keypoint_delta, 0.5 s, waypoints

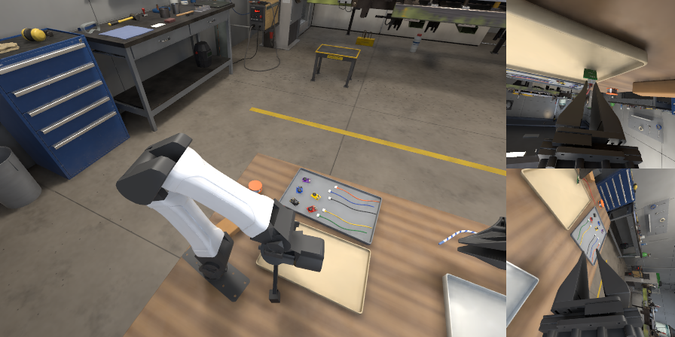R 459 479 250, -76 41 51, -19 -89 42, 19. L 68 610 327, 18 70 69, -97 -1 25, 11. Camera 649, 0 70 72, 100 0 0

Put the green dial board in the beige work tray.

R500500500500500500500500500 L496512486513500499492499504
